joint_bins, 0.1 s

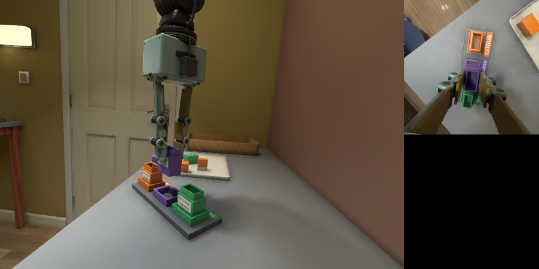R joints 1 32 116 1 31 -90, 698 -15 141, 0 0 -100, 100 -3 0, 34. Torso joints 143. Base. Camera 441 -385 252, 69 71 -15, 72 -69 8

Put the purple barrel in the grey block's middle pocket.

128 130 128 128 126 128 37 128 128 128 128
